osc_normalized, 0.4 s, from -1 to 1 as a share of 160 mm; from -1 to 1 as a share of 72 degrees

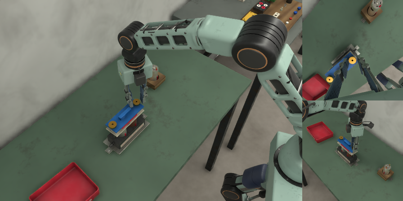R 581 -79 1010, 0 0 -100, -75 -66 0, 33. Base. Camera 333 531 1841, 19 -59 -79, -95 -31 1

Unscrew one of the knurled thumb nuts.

[0.002, -0.001, 0.003, -0.005, 0.003, -0.715, 0.52, 0.000, 0.000, 0.000]
